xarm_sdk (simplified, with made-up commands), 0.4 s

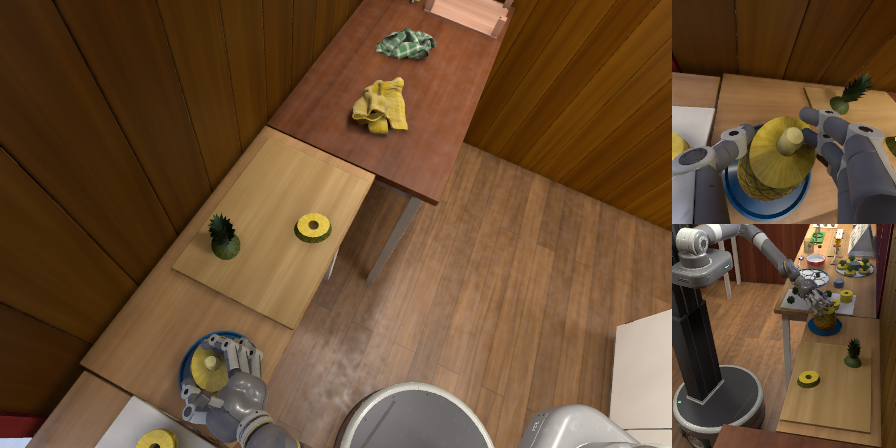R 651 235 129, 84 -9 -54, 5 -97 24, 60, tips 0 -52 176, 30 28 177, 0 32 177, -30 58 179. Camera 458 226 952, 23 -43 -87, -76 -64 12
arm.set_servo_cartesian([651.0, 234.9, 128.8, 156.1, -54.1, 22.7])
arm.set_gripper_position(335)
arm.move_thumb(0.0, -51.7, 175.9)
arm.move_index(30.3, 28.3, 176.6)
arm.move_middle(0.0, 31.6, 176.8)
arm.move_ring(-30.3, 57.7, 178.6)

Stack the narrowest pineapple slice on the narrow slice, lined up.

arm.set_servo_cartesian([650.2, 235.5, 165.2, 156.1, -54.0, 22.7])
arm.set_gripper_position(640)
arm.move_thumb(0.0, -73.3, 176.0)
arm.move_index(30.3, 65.3, 178.0)
arm.move_middle(0.0, 67.5, 178.2)
arm.move_ring(-30.3, 77.4, 178.6)
